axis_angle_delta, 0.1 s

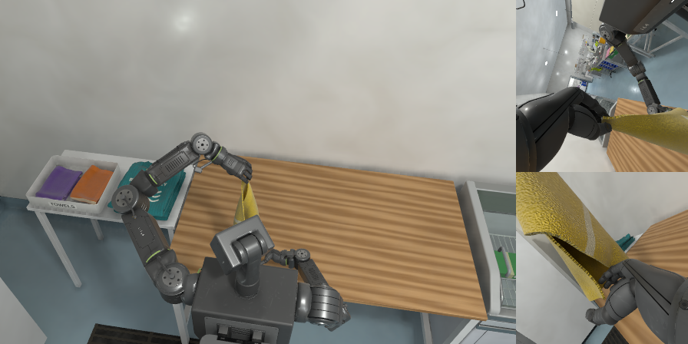R 428 12 165, -56 82 -14, 82 57 0, 46, tips 13 10 104, 17 69 106, 3 69 105, -11 69 102, -23 71 92. L 481 54 573, 30 -41 -86, 52 83 -21, 1, tips 13 -32 105, 18 -48 106, 3 -43 105, -11 -40 103, -23 -42 92. Base. Camera -511 -95 1651, 69 7 -72, 14 -99 3

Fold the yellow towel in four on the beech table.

right position: 0.0 0.0 0.0; rotation: -0.90 -0.40 0.19 0.2; gripper: 4.6; thumb: 0.0 0.0 0.0; index: 0.0 0.0 0.0; middle: 0.0 0.0 0.0; ring: 0.0 0.0 0.0; little: 0.0 0.0 0.0
left position: 0.0 0.0 0.0; gripper: 0.0; thumb: 0.0 -0.1 0.0; index: 0.0 0.2 -0.1; middle: 0.0 0.0 0.0; little: 0.0 0.0 0.0
base: 0.0 0.0 0.0
